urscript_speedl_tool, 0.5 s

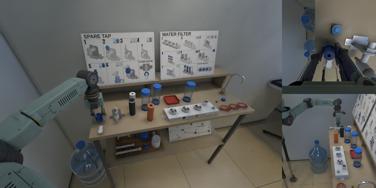R -241 474 457, 0 100 -1, 95 0 31, 33. Base. Camera 517, 0 57 82, 100 0 0

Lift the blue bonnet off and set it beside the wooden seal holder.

speedl(in_tool([0.001, -0.002, 0.028, -0.01, 0.01, 0.06]), a=5)
rq_move(153)
set_base([0.000, 0.000, 0.000])
